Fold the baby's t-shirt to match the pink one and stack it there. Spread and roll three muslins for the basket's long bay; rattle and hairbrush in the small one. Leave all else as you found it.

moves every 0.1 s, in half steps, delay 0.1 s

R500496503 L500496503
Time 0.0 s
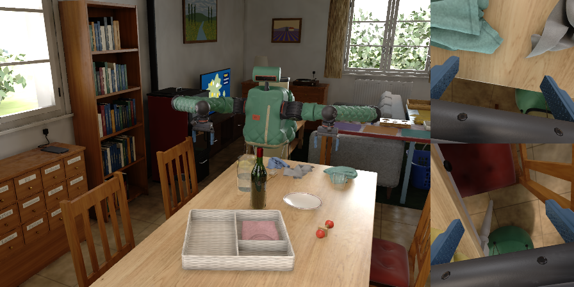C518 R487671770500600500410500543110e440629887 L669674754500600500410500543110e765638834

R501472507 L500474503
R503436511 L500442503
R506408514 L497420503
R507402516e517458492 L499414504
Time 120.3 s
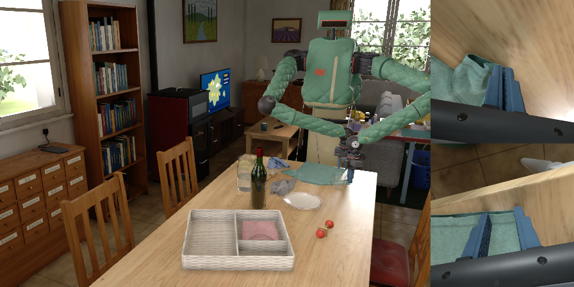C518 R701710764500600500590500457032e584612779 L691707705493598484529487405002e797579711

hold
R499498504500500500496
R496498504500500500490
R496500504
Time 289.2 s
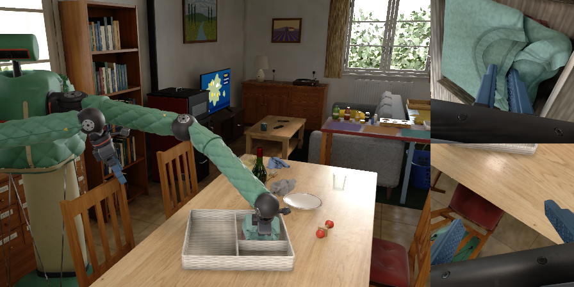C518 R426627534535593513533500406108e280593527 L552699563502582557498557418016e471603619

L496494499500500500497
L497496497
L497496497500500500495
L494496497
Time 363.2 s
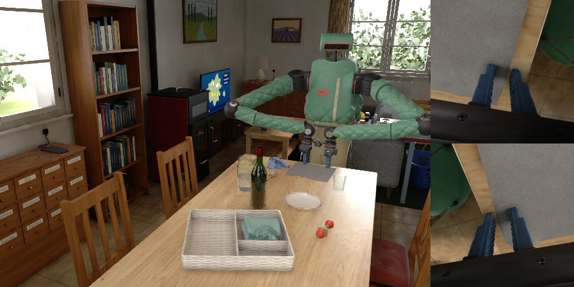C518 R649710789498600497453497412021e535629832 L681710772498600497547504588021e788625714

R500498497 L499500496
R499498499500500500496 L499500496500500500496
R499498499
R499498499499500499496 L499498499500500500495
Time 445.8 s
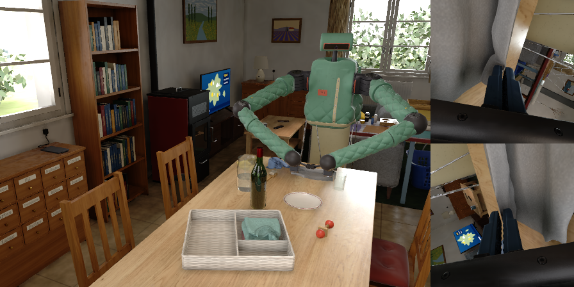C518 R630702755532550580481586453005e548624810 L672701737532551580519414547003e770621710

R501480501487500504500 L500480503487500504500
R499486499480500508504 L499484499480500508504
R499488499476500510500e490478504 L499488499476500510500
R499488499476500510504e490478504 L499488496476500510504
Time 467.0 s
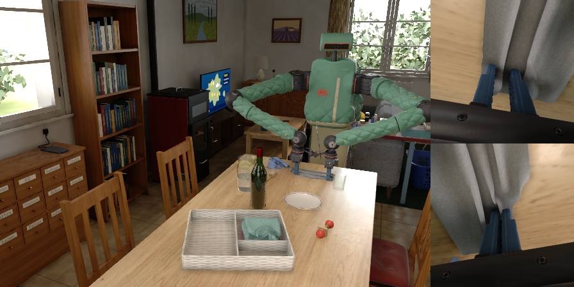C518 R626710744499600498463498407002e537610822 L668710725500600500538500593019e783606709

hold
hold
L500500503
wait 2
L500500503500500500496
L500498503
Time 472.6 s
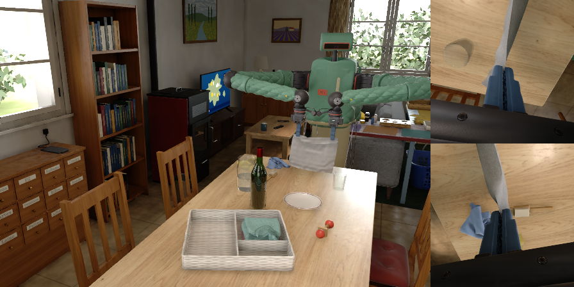C518 R623649737500600500463500407002e533579825 L666649719500600500538500593002e791575711

hold
hold
hold
hold
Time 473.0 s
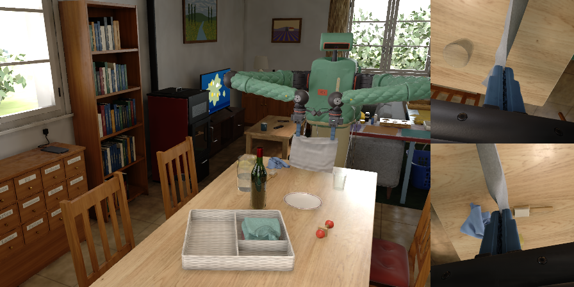C518 R623649737500600500463500407002e533579825 L666649719500600500538500593002e791575711

hold
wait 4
R501500501 L500500503
R501518501 L500520503e490514496
R500538503 L500540503e489524494
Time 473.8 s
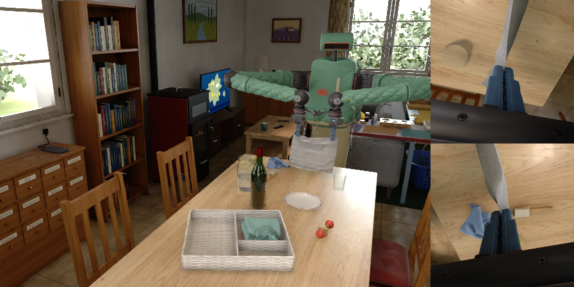C518 R623650736500600500463500407002e533579824 L666650719500600500538500593002e791575710

R499550501 L501550501e486530494
R501550504 L503548506e487526496
R510546527e500526497 L510546527
R520538551e494522506 L518538550e501528499
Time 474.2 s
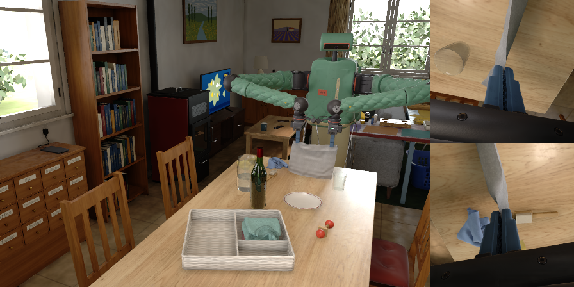C518 R623660737500600500463500407002e534585824 L666660719500600500538500593002e790579710

R525534562e494522508 L525536562e503532500
R525542565e493532507 L527542564e503536500
R524536555e496524504 L523534557
R521542552 L523542554
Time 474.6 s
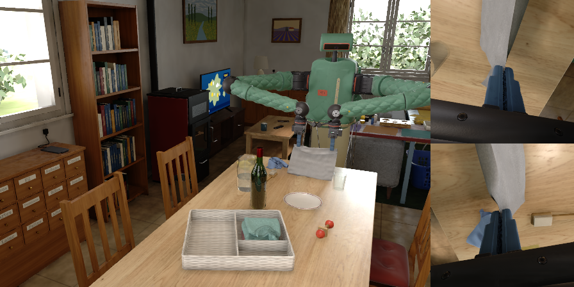C518 R628669750500600499463499407002e532588827 L671669732500600499538501593002e792583710

R520542551 L521542552
R521540552 L521540552
R523540554 L521540552
R521540552 L521542552e496528499
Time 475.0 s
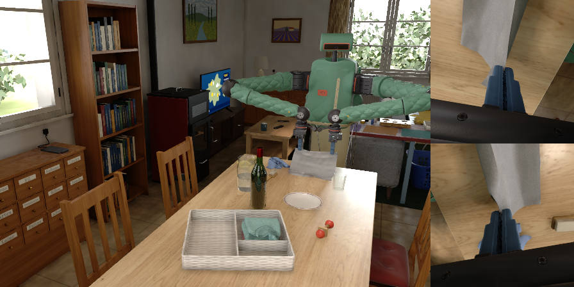C518 R632679760500600500463500407002e531594828 L676679743500600500538500593002e792589710

R520536548 L518538550e490524499
R518538547 L517536545
R517536545 L517536545
R517538545 L518536544
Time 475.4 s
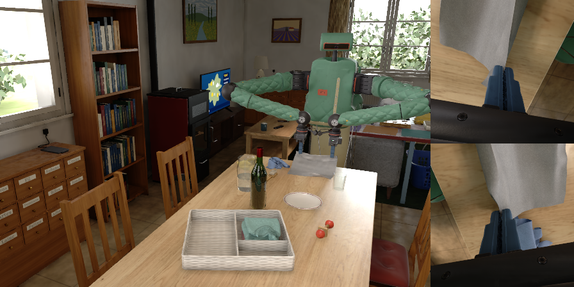C518 R636688770500600500463500407002e531599830 L680687753500600500538500593002e792594710

R518536544e503528500 L518536544
R518536544e504526499 L518534544
R516528535e503524500 L514528537
R511520528e500520503 L511522531
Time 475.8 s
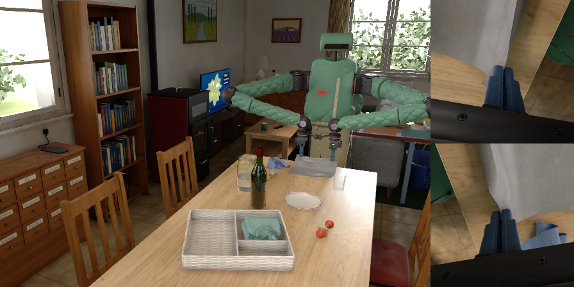C518 R640695778500600500463500407002e531605830 L683695761500600500538500593002e791601710

R510518527e501518501 L510518527
R511518525e501514499 L511518525
R511518525 L511518525
R510516524501500499500 L510516524503500500500
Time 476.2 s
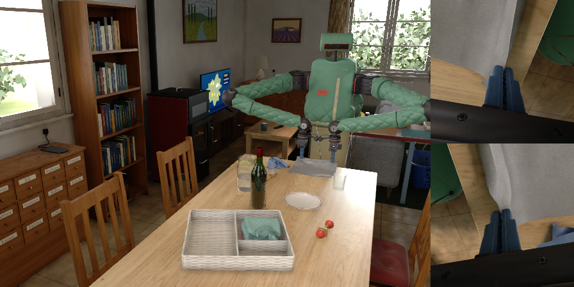C518 R642700785500600500463500407002e531609830 L685700767500600500538500593002e790605710

R507514518514500494500 L507512518514500494500
R503510508527500490500 L503510508525500489500
R501506501533500487500 L501508501531500486500e499500499
R500504500534500486500 L500506500534500486500e496502499
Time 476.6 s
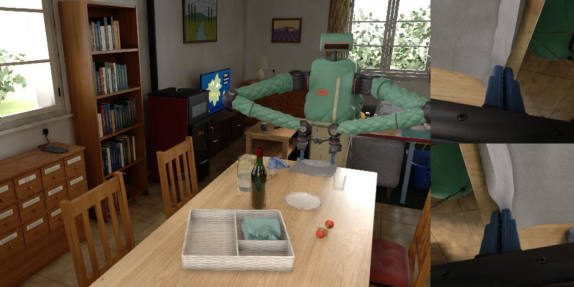C518 R643703787503600509463510408002e532611830 L687703770504600509538490592002e790608711

R499502499533500487500 L499502499533500487500
R499500496533500487500 L499498496533500487500
R497498494533502487500 L499498493533500487500
R499498493533502487500 L497498492533500487500
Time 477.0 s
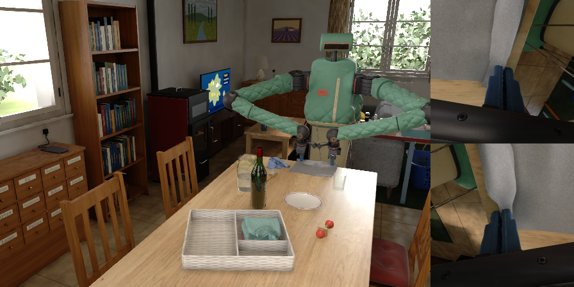C518 R643704786514592536466539415002e533613829 L686704769515592536535461585002e790609711

R497500492533500487500e516518479 L496500493533500487500
R496502490531500486500e518518476 L496502493533500487500
R494502489531500486500e518524479 L496500490533500487500
R496500487533500487500 L494500489531500486500
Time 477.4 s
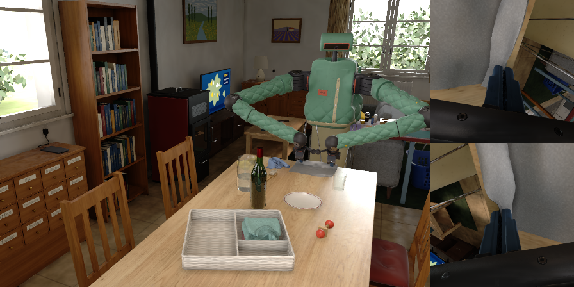C518 R642705784523579557470561427002e535616825 L685705767523579557530438573002e788614711

R497502489528500489500 L494504489530500487500e472528500
R494506489527500490500 L497506489528500489500
R494506489527500490500 L496506487524500490500
R496506487524500490500 L494506489524500490500
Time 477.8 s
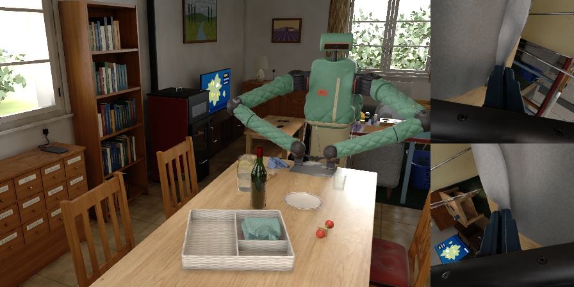C518 R641706781529563572476578442002e539622822 L684706764529562573524422558002e783619711

R494506486520500492500 L493506487520500492500
R496506487516500493500 L494506486514500494500
R497502494 L497502492508500497500
hold
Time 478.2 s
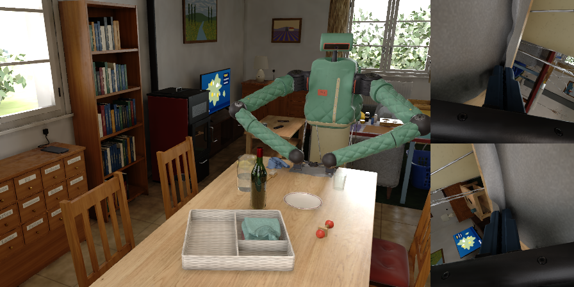C518 R640707778533550580481587454002e543627819 L683707760532551580519414547002e779624712

hold
hold
hold
R501496501500500500510 L500496503499500499510
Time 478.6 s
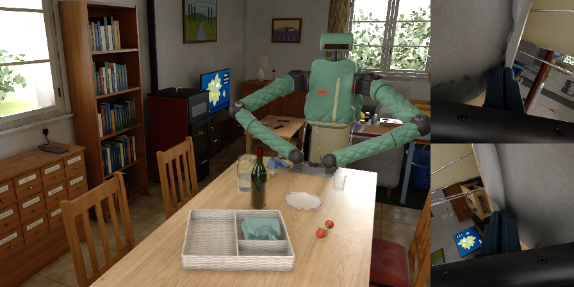C518 R640707778533550580481586453002e543627819 L683707761532550580519413546002e779625712

R501494501 L501494504499500499511
R501492504 L501492504
R500492503500500500506 L501492501500500500509
R497492494 L497492494
